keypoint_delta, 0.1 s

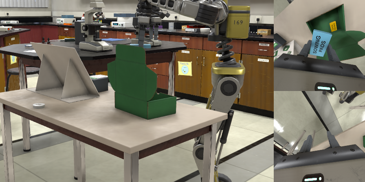R 99 171 2232, 0 100 0, 40 0 -92, 50. L 18 155 1672, -9 100 -1, 5 0 -100, 52. Base. Camera 454, 0 22 98, 100 -1 0

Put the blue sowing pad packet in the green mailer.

R499501501501500499501500499 L499500501500500505500500496 B474499519
